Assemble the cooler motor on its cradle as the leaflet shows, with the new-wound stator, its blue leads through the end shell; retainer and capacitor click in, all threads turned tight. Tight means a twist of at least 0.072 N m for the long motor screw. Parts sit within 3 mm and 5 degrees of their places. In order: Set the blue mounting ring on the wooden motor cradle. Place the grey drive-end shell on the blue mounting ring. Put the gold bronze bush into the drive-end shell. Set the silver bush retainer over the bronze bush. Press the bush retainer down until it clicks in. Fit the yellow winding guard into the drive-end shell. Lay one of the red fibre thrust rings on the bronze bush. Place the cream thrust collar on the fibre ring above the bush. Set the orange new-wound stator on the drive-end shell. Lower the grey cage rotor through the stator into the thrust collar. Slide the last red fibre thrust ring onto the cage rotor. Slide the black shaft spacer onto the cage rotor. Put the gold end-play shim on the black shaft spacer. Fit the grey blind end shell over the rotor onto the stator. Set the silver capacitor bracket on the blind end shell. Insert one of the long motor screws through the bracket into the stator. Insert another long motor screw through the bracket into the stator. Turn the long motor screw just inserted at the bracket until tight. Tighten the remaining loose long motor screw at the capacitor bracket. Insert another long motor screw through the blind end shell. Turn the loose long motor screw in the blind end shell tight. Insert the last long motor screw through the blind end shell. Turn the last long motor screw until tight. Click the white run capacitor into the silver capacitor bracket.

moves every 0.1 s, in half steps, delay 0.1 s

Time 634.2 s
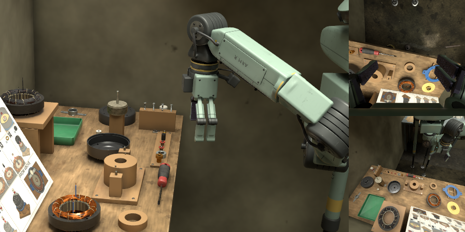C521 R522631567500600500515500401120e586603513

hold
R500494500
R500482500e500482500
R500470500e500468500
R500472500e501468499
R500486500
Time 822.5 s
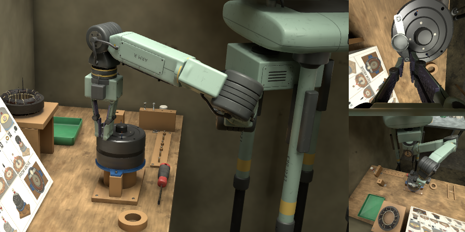C521 R462646594500600500599500484014e540603553

R507500501500398500500e506496503
R504502501500420500500e504498501
R501502501500462500500
hold
hold
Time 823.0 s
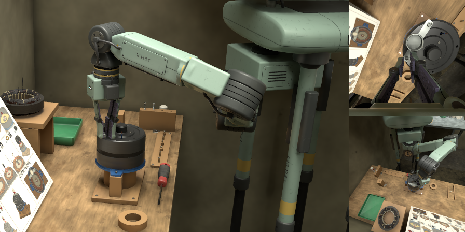C521 R463646595500600500588500547014e541602553

R499502499500502500493
hold
hold
hold
R499500501500508500500
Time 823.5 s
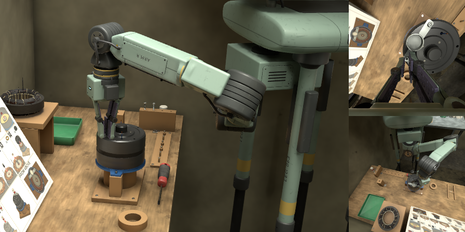C521 R463646594500600500588500547008e541602553

R497500500500542500497
R494500500500580500500
R494500500500598500500
R493500502500602500500e480528492
R493500502500602500500e487514496
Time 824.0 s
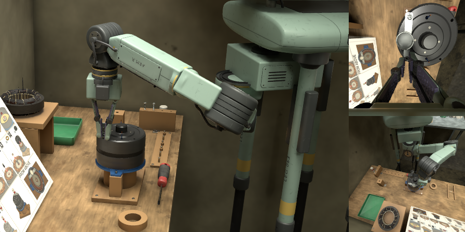C521 R462646594500600500600500490008e537610550

R494502503500602500500e493504499
R496502504500604500500e493506499
R496500504500600500500e497496503
R497502506500602500500e494504500
R497502506500602500500e497500500
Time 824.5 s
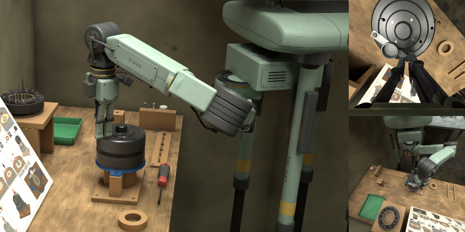C521 R461646595500600500549500413007e535611550

R500502506500602500500e493508499
R500500506500592500500
R500502503501560499500
hold
hold
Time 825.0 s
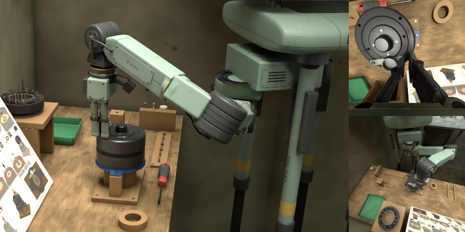C521 R460646596500600500477500403007e532615549

hold
R500500500500500500506
hold
hold
hold
R501502499500476500500
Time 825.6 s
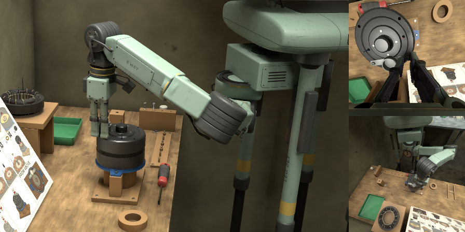C521 R461646596500600500477500403014e531615549

R500502497500436500500
R500502494500410500500e526456510
R500502494500398500500
R501502493500400500500
R501502493500400500500e522466512
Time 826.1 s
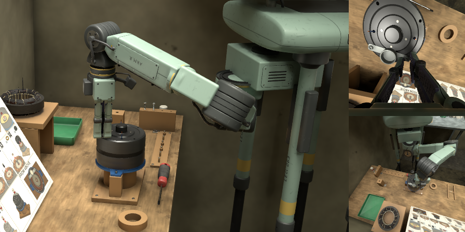C521 R461646596500600500535500406014e536607551

R503502494500400500500e514480508
R504502496500400500500e506502500
R506502497500398500500e507502498
R504502498500400500500e504502498
R506502500499398499500e504500498
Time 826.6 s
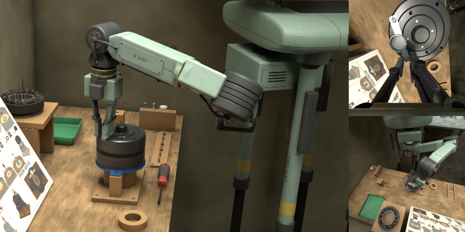C521 R462646594500600501596500473014e540603553

R507500501500400500500e506498500
R504502501500422500500
R503502500500460500500
hold
hold
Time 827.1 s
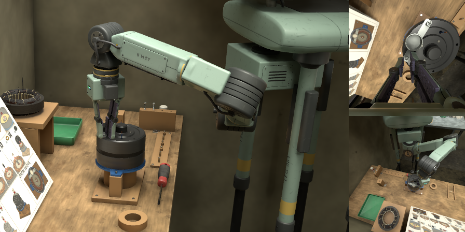C521 R463646594500600500589500545014e542601553

R497502500500502500493
hold
hold
hold
R500500500500508500500
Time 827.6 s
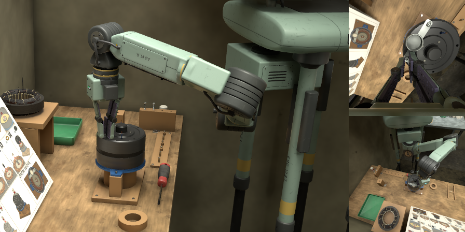C521 R463646595500600500589500545008e542601553

R497500500500542500500
R496500499500580500500
R494500500500598500500
R494500500499600501500e475540488
R493500502500600500500e487516496
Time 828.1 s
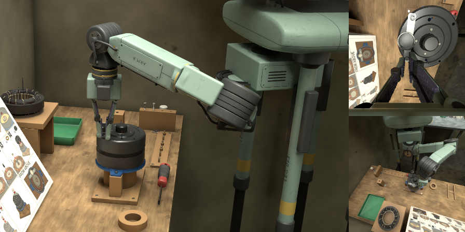C521 R462646594501600500600499496008e537609550

R494500503500600500500e490508499
R494500503500602500500e494502500
R496500504500600500500e493506499
R496500504500600500500e494502500
R497502506500602500500e500492503
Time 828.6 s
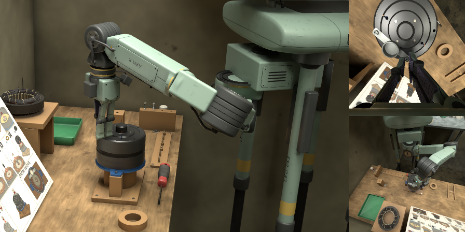C521 R461646595500600500556500417008e534612550

R497502506500600500500e500498500
R499502504500594500500
R500502503500558500500
R499502501500520500500
hold
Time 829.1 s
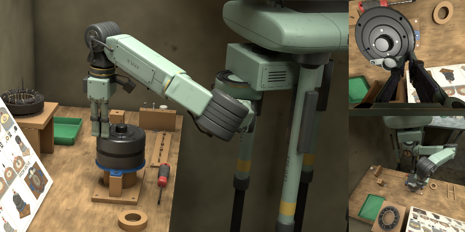C521 R461646596500600500478500402008e532614550

hold
R500502500500500500506
hold
hold
R500502500
